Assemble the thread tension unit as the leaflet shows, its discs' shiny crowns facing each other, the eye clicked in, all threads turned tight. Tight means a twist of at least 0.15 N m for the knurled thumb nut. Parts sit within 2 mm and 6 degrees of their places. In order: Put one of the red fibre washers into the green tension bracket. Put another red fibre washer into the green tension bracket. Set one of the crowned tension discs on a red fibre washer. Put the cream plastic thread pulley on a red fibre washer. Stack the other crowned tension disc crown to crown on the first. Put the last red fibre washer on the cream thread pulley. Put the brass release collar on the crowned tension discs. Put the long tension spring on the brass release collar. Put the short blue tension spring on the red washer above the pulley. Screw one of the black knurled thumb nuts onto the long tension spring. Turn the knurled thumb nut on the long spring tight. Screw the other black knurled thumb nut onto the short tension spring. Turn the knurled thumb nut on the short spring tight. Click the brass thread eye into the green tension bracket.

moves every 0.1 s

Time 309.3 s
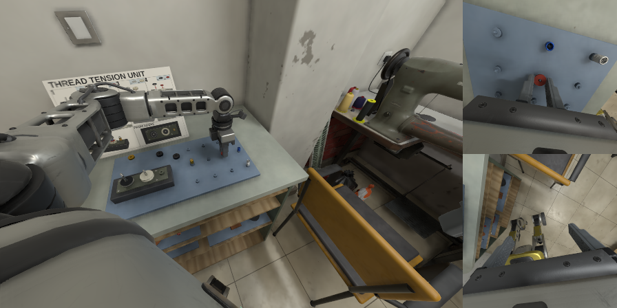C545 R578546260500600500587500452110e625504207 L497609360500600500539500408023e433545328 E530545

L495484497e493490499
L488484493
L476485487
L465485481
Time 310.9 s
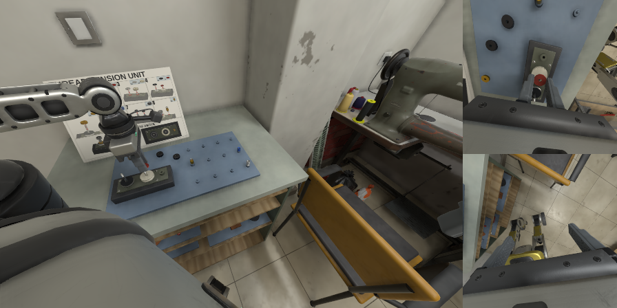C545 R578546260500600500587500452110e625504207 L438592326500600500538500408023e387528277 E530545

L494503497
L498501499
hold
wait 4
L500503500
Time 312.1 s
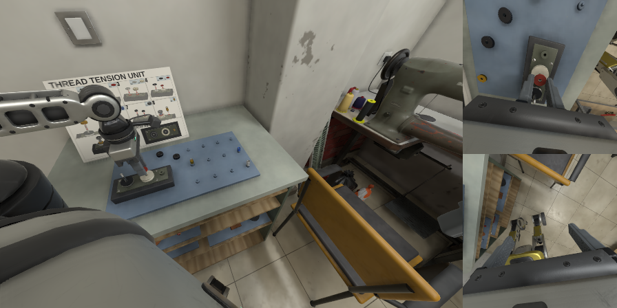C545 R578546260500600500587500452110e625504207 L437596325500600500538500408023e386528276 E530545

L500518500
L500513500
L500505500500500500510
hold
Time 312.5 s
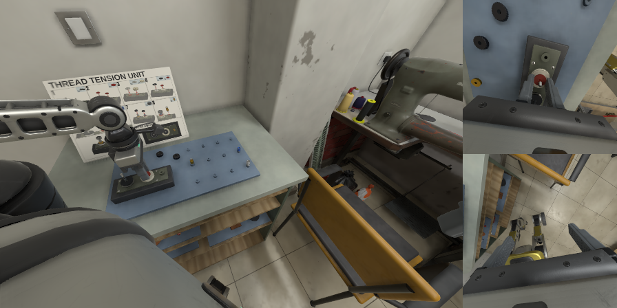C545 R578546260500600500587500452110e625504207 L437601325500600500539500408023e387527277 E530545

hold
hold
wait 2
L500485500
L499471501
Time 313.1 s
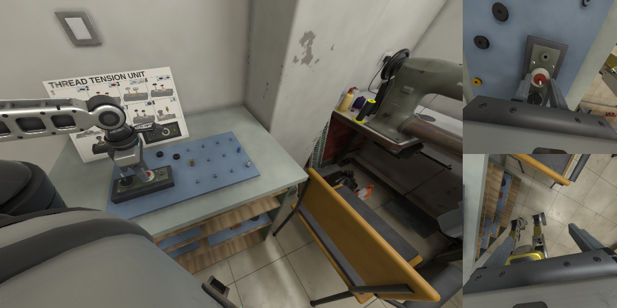C545 R578546260500600500587500452110e625504207 L437598325500600500539500408033e387527276 E530545

L496475504
L491487509
L482498518e500505501
L473506526
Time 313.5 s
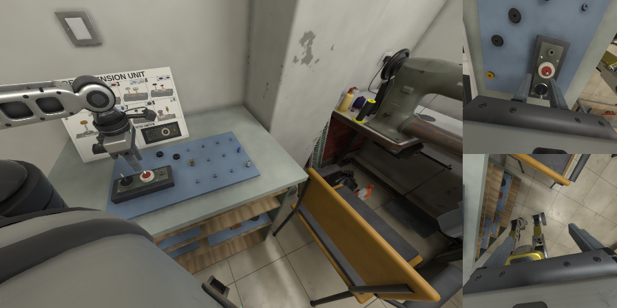C545 R578546260500600500587500452110e625504207 L432591330500600500539500408033e386528275 E530545

L468512531
L465516534
L464519535
L465520534
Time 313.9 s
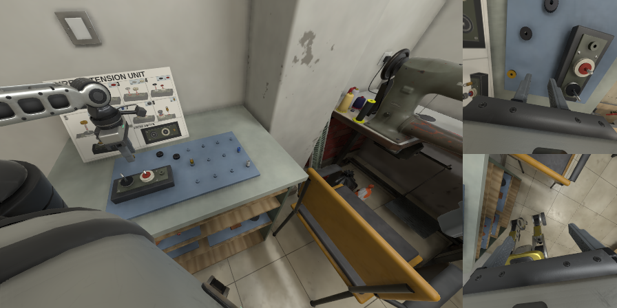C545 R578546260500600500587500452110e625504207 L417598344500600499539499408033e387529280 E530545

L469520530
L475519524
L483517516
L490513510
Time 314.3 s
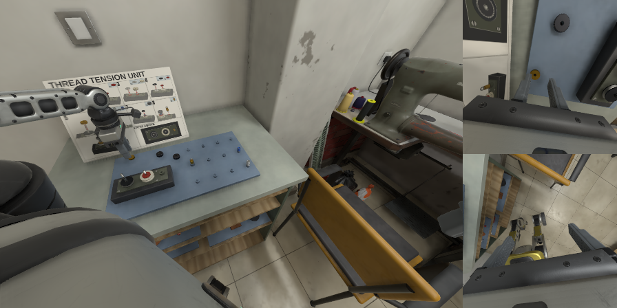C545 R578546260500600500587500452110e625504207 L406606354500600499538499408033e390530287 E530545

L495507505
hold
hold
hold
L500500500
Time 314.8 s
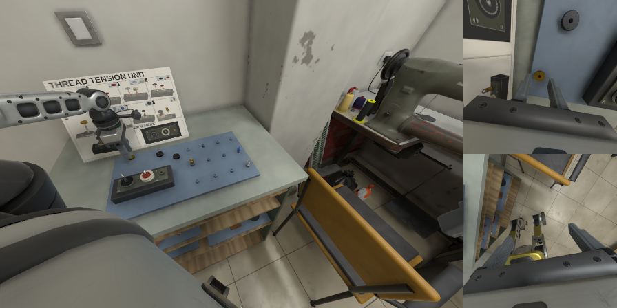C545 R578546260500600500587500452110e625504207 L405608355500600500539500408033e390531288 E530545

hold
hold
L500505500
L500509501
L500511501
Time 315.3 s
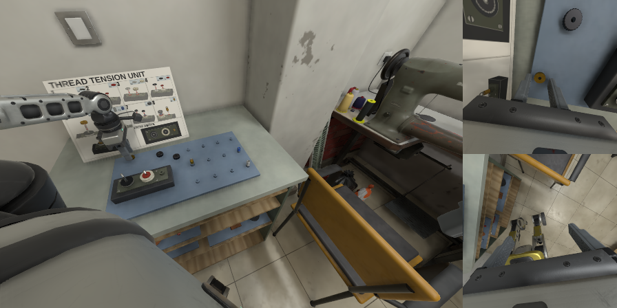C545 R578546260500600500587500452110e625504207 L405610355500600500539500408033e390531289 E530545

L500510500
L500507500
L500503500
L500501500
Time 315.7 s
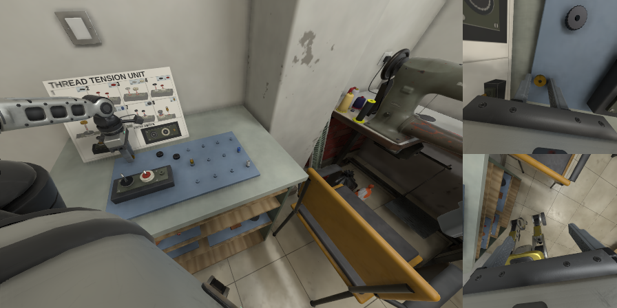C545 R578546260500600500587500452110e625504207 L405613355500600500538500408033e391531290 E530545

hold
L500500500500500500477
hold
hold
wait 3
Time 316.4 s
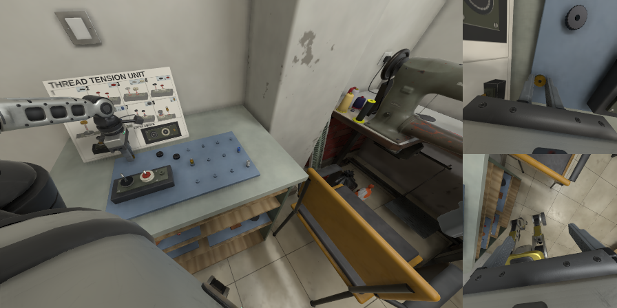C545 R578546260500600500587500452110e625504207 L405613355500600500539500408022e391531290 E530545

L500494500
L501487499
L503482495
L505480489
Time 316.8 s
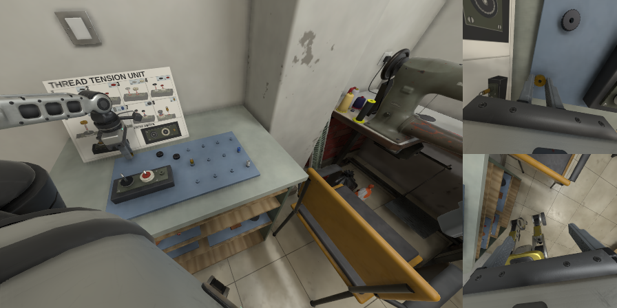C545 R578546260500600500587500452110e625504207 L406608354500600500539500408022e390530288 E530545

L510477480e492496479
L515475470e490497471
L518475463
L520476460
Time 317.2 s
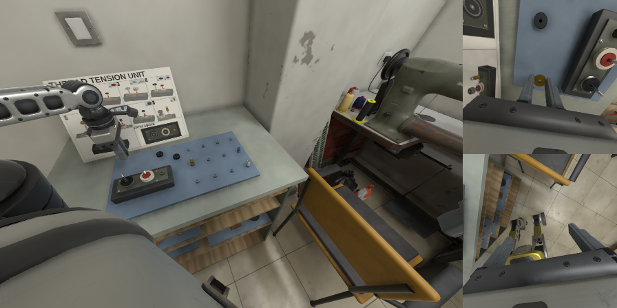C545 R578546260500600500587500452110e625504207 L412598343500600501539501408022e387528277 E530545

L521479458
L520482459
L517486464
L514491471
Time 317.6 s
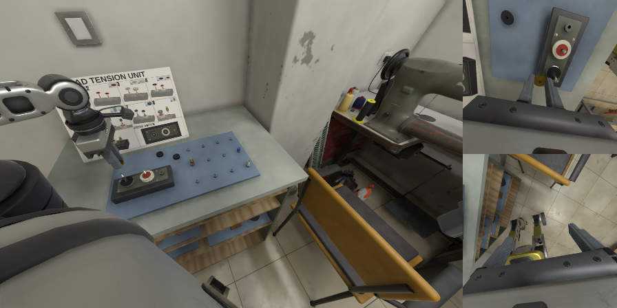C545 R578546260500600500587500452110e625504207 L420590326499600501539501408022e385525264 E530545

L510498480
L507502488
hold
L501501498
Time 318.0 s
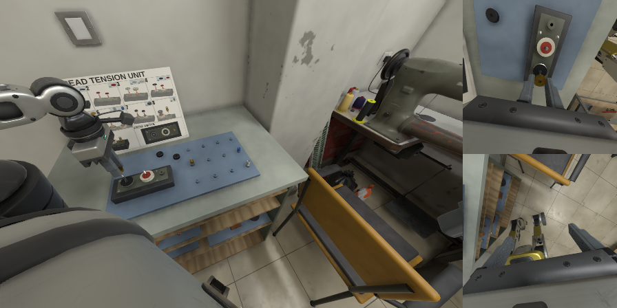C545 R578546260500600500587500452110e625504207 L424589320500600500538500408022e385524260 E530545

hold
hold
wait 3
L499503501
L499507500e500505501
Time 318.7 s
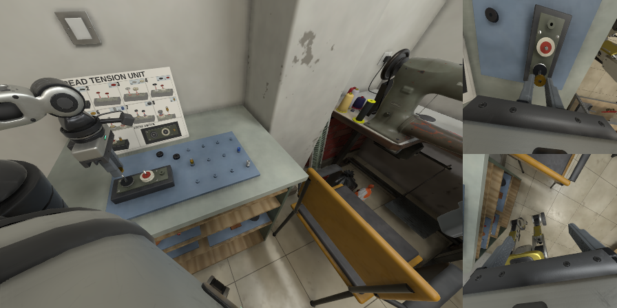C545 R578546260500600500587500452110e625504207 L423590320500600500539500408022e385524260 E530545

L500509500e499505500
L500509500e500501501
L500512500
L500516500
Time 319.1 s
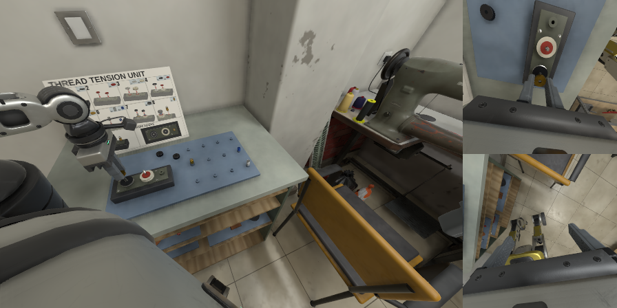C545 R578546260500600500587500451110e625504207 L423594320500600500539500408022e385525261 E530545

L500517500
L500516500
L500510500
L500504500500500500510
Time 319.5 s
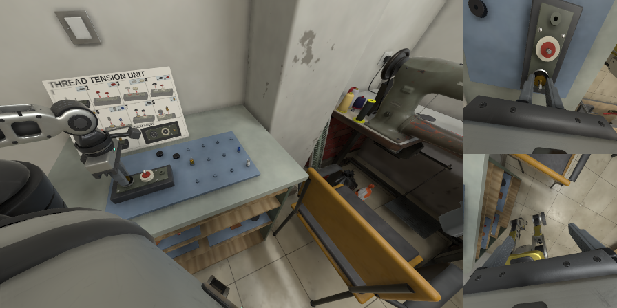C545 R578546260500600500587500452110e625504207 L423600320500600500538500408022e385525263 E530545

hold
hold
hold
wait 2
L500491500
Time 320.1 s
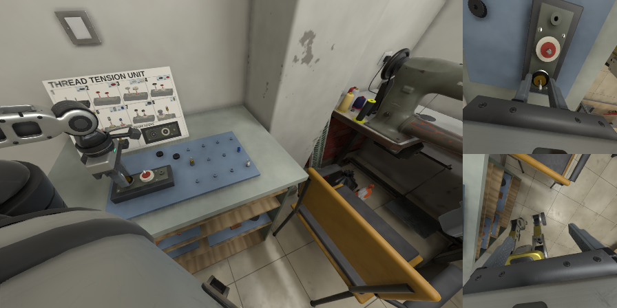C545 R578546260500600500587500452110e625504207 L423601320500600500538500408032e385525263 E530545

L500481500
L500475500
L501475500500500500492e499503494
L506480502
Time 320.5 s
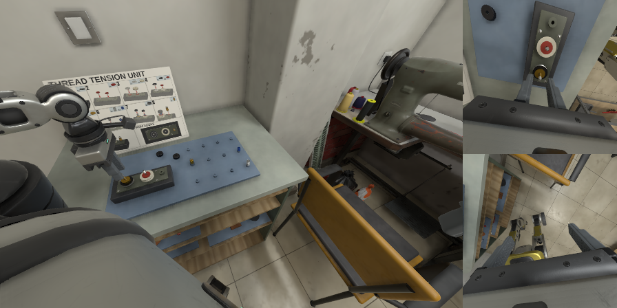C545 R578546260500600500587500452110e625504207 L423591320500600500538500408024e385525260 E530545

L513487504
L525492507
L537496509
L545500511
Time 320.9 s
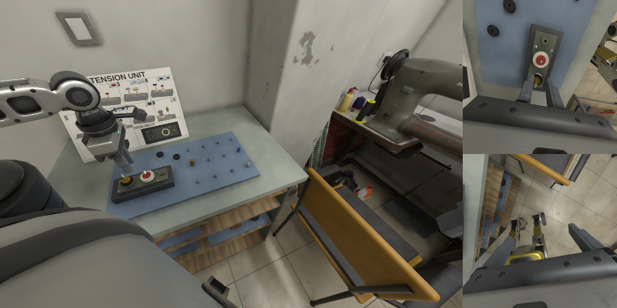C545 R578547260500600500587500452110e625504207 L434587323500600500538500408024e385527270 E530545

L548502513
L549504513
L550506513
L550507513
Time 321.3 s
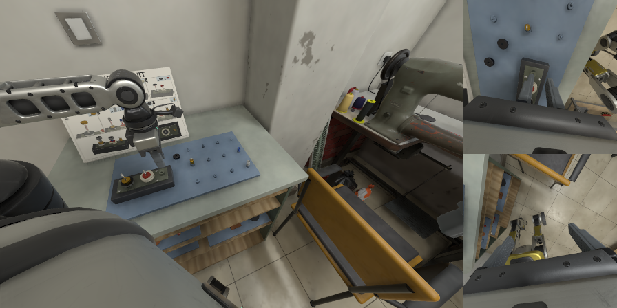C545 R578547260500600500587500452110e625504207 L455589329500600500539500408024e392531293 E530545

L550508513
L550509513
L549510513
L549510513
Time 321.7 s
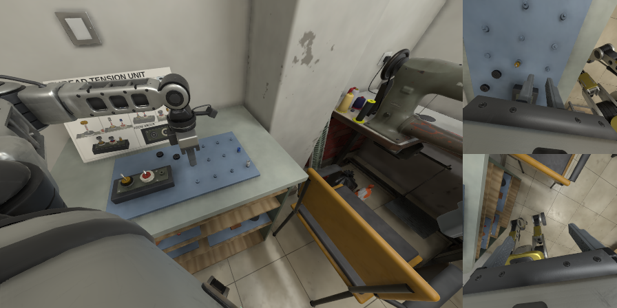C545 R578547260500600500587500452110e625504207 L476593335500600500539500408024e408538314 E530545

L550510513e545510533
L550510513
L550509513
L549509512
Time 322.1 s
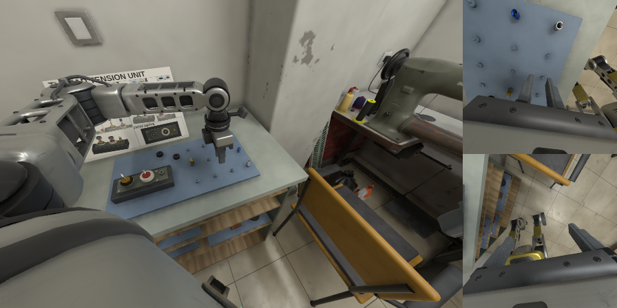C545 R578546260500600500587500452110e625504207 L498597341500600499539500408024e428542327 E530545

L548509512
L542509511
L534508509
L523506506
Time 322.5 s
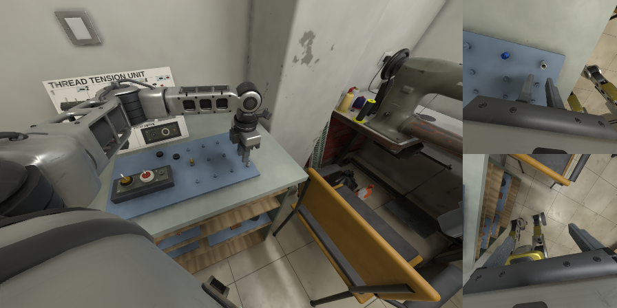C545 R578546260500600500587500452110e625504207 L518601346500600499539499408024e448546332 E530545

L514504504
L506502502
L502501501
hold
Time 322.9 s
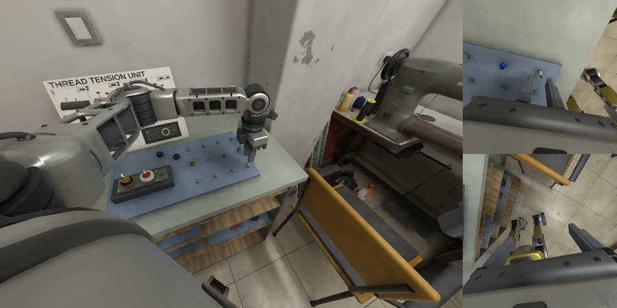C545 R578546260500600500587500452110e625504207 L520602347500600500539500408024e449546332 E530545

hold
hold
L499504499
L499510499
L499516499
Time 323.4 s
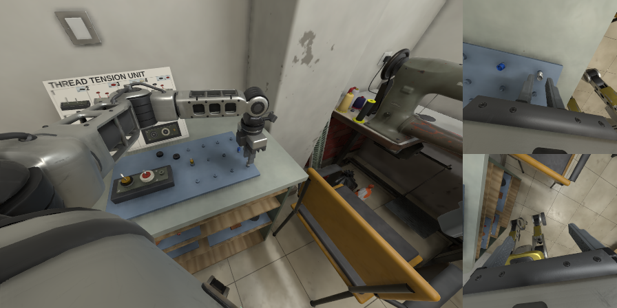C545 R578546260500600500587500452110e625504207 L520605346500600500539500408024e449547332 E530545

L500519499
L500513500
L500506500
hold
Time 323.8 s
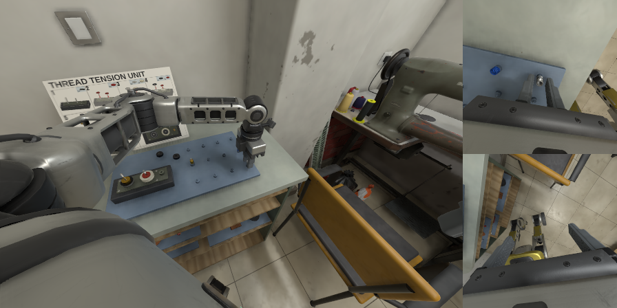C545 R578546260500600500587500452110e625504207 L520610346500600500539500408024e449549332 E530545

hold
L500499500501500500484
hold
L500500501500500500500
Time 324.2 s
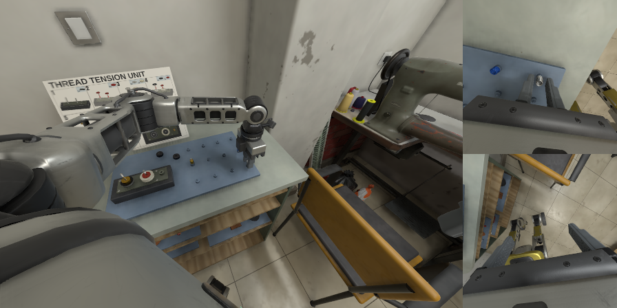C545 R578546260500600500587500452110e625504207 L520609346500600500539500408024e449549332 E530545

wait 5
L500500500500500500496
hold
hold
hold
hold
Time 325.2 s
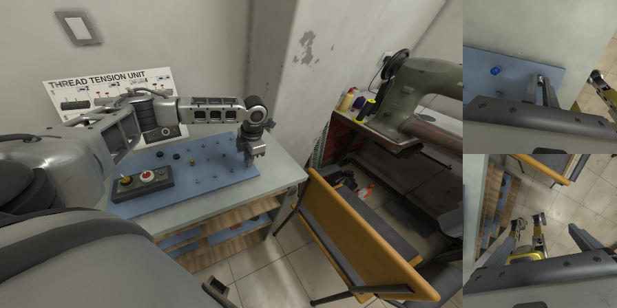C545 R578546260500600500587500452110e625504207 L520610346500600500539500408012e450549332 E530545

L500494500e499494501
L499487499
L494485498
L487487497
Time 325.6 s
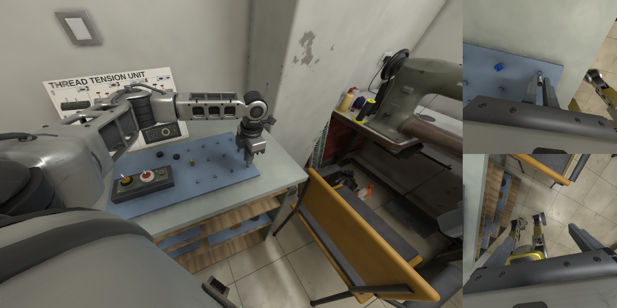C545 R578546260500600500587500452110e625504207 L519606346500600500539500408012e448547332 E530545

L475487494
L463487490
L455488488
L452489487
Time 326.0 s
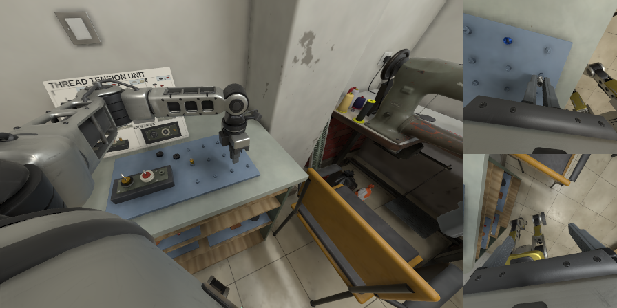C545 R578546260500600500587500452110e625504207 L505600342500600501539500408012e433544329 E530545

L451490487
L450490487
L450490487
L451489487
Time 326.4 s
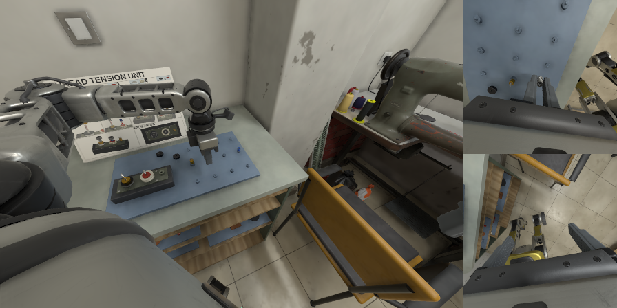C545 R578546260500600500587500452110e625504207 L483595336500600501539500408012e413540318 E530545

L451490488
L450491488
L450491487
L451492487
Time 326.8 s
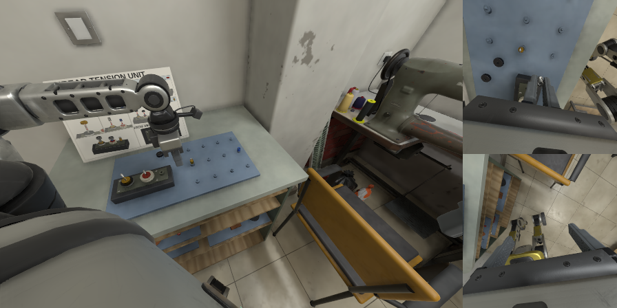C545 R578546260500600500587500452110e625504207 L461591330500600501538500408012e396533300 E530545

L451493487e473488449
L451493488499500500500
L450494488
L451495488
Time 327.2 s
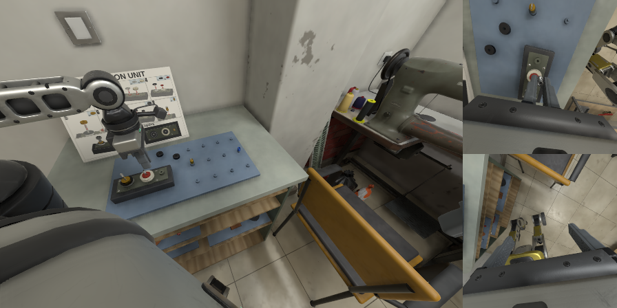C545 R578546260500600500587500452110e625504207 L440588325500600500538500408012e387527276 E530545

L458497489
L466499491
L476502494e498500477
L486503496e499502487
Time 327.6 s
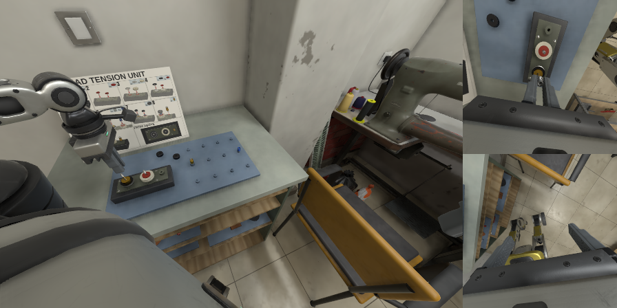C545 R578546260500600500587500452110e625504207 L425587320500600500538500408012e385525261 E530545

L493502499
hold
hold
hold
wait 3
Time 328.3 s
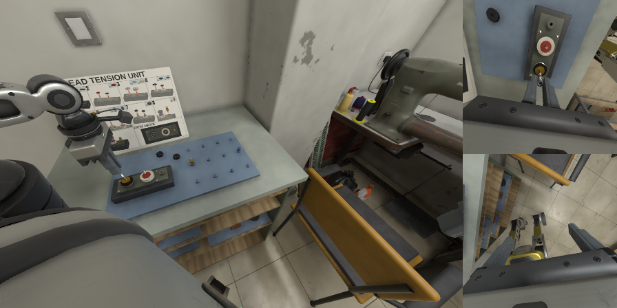C545 R578546260500600500587500452110e625504207 L423588320500600500538500408012e385525260 E530545

L501504500
L501507500
L500509500
L500510500
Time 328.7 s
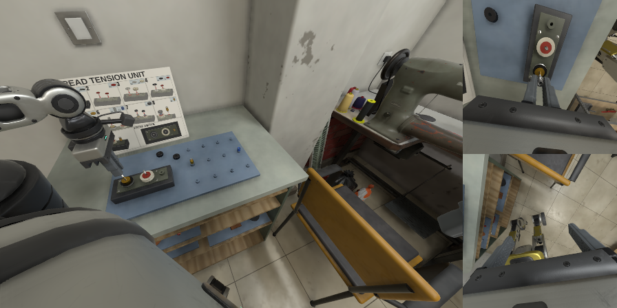C545 R578546260500600500587500452110e625504207 L423591320500600500538500408012e385525260 E530545

L500511500
L500513500
L500514500
L500513500
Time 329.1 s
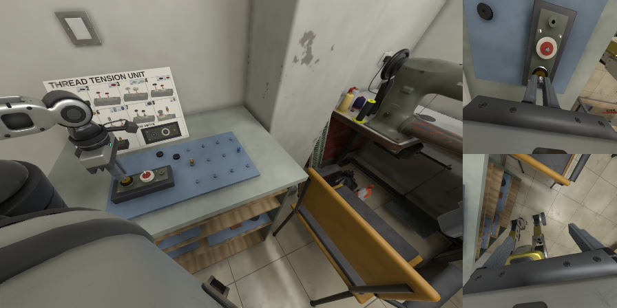C545 R578546260500600500587500452110e625504207 L423596320500600500538500408012e385524262 E530545

L500508500
L500503500500500500510
L500500500500500500509
L500500500
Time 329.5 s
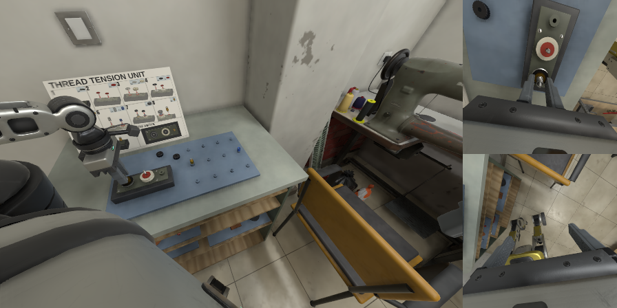C545 R578546260500600500587500452110e625504207 L423598320500600500538500408021e385524262 E530545

hold
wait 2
L500485500
L501471500500500500503
L505471502e500502499
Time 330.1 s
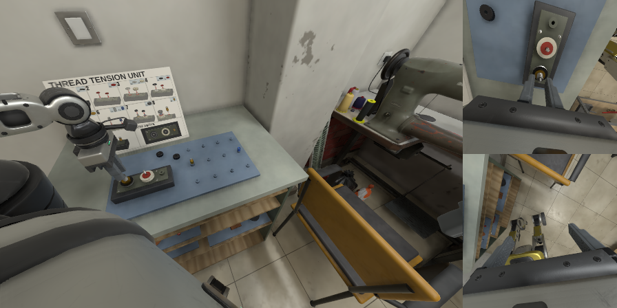C545 R578546260500600500587500452110e625504207 L424592320500600500538500408024e385524261 E530545

L512480506e500505510
L524488513e500507525
L534494518
L541499521
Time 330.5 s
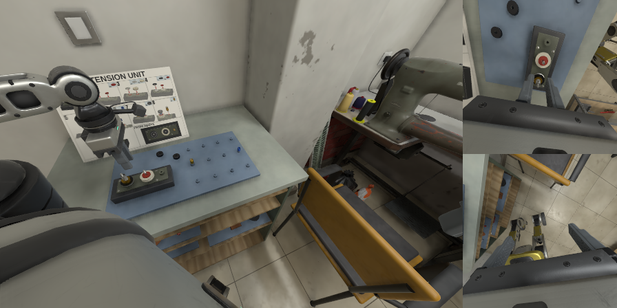C545 R578546260500600500587500452110e625504207 L433586325500600500538500408024e386526271 E530545

L544502522
L545505523
L546507523
L546509523
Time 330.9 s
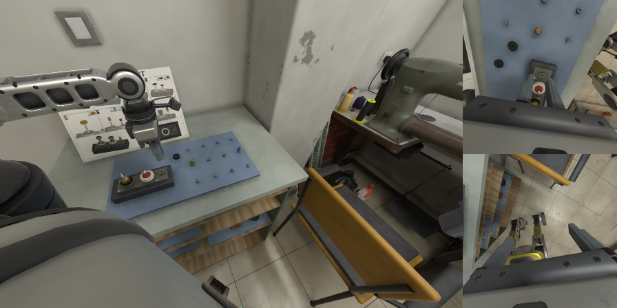C545 R578546260500600500587500452110e625504207 L452587335500600499538499408024e393531294 E530545

L545510523
L545511523501500500500
L546512523
L546512523e540511535
